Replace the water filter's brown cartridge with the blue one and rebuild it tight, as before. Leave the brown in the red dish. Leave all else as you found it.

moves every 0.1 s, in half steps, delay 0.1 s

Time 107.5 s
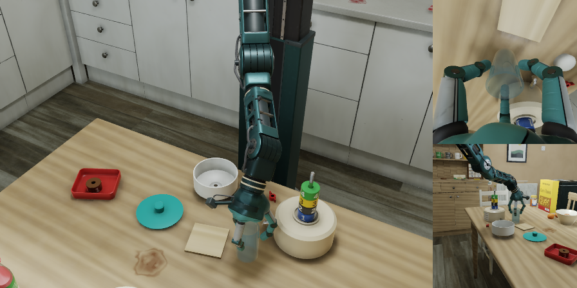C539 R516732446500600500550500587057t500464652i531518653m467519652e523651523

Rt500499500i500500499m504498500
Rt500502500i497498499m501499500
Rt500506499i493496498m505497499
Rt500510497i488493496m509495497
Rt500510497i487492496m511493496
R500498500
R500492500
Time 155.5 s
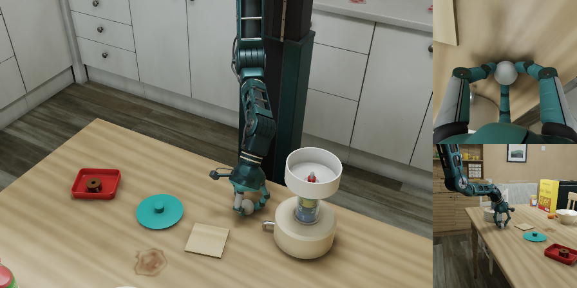C539 R517746486500600500550500587038t500474652i525514652m476514652e522673565

R516422493500494500500
R520408490500492500500t500514495i482490492m518490492
R521402486500492500500t500516493i480489490m521488490
R524400484502492500500t500518492i477487488m523487488
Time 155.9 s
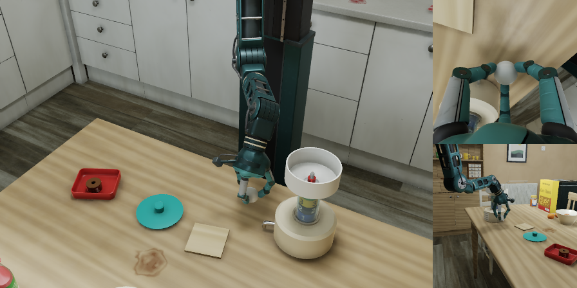C539 R520730484500600499546501589038t500474652i525514652m476514652e523673566

R525400485502492500500t500519492i476487488m524486488
R524400484500492498500
R523400486500492498500
R523402486502492500500
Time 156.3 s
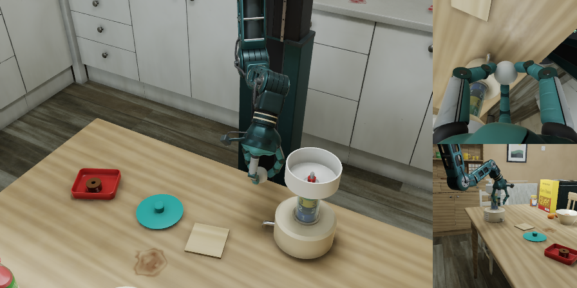C539 R526708481500600499541501591037t500475652i524514652m476514652e524671560

R525402485502492500500
R528402483502492500500
R535408478500492500500
R544418472500492500500
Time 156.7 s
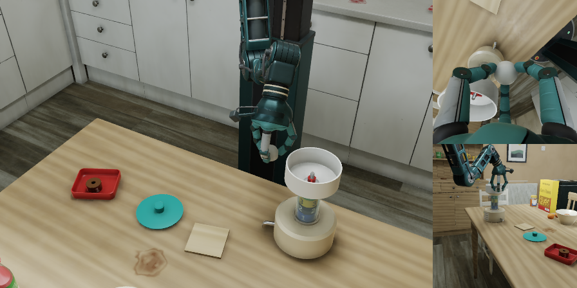C539 R531687478500600500535500594037t500475652i524514652m476514652e528667548

R555442468500492500500
R567474462500494500500
R574500458500494500500
R578516454500492498500
